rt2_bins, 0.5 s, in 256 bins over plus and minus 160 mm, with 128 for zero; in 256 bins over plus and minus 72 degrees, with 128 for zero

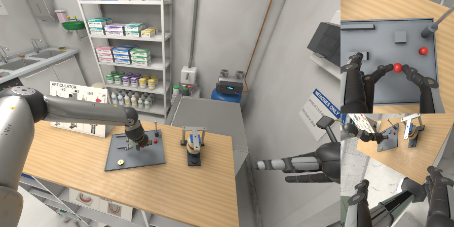R 393 -186 364, 20 64 -74, 42 -74 -52, 126, tips 0 -75 145, 23 74 147, 0 74 147, -23 74 147. L 611 300 53, 41 15 -90, 28 -96 -3, 17, tips 0 19 144, 23 -81 144, 0 -15 146, -23 -85 143. Base. Camera 139 20 694, 76 19 -62, 24 -97 0

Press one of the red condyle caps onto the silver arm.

0 128 128 128 128 128 128 0 128 128 128 128 128 128 128 128 128 128 128 128 137 105 170 128 128 117 251 128 128 128 128 128 128 128 128 128 128 128 128 128 128 128
